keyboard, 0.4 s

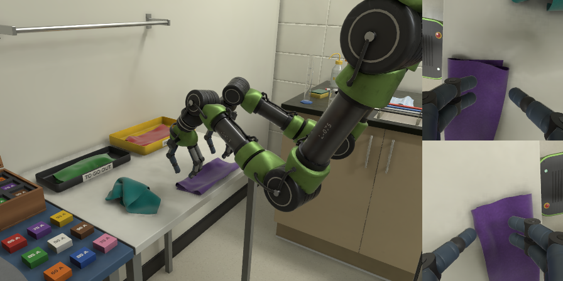R 41 495 1145, 4 100 -3, 77 -5 -64, 40, tips 0 -29 146, 12 28 147, -12 28 147. L -69 495 990, 4 100 -3, -87 5 49, 40, tips 0 29 145, 12 -28 147, -12 -28 147. Base. Camera 549, 1 37 93, 100 -2 0

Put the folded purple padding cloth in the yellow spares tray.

R> d3 s2 z8 thumb 0 -4 0 index 0 4 0 middle 0 4 0 L> d3 s2 z7 thumb 0 3 0 index 0 -4 0 middle 0 -4 0
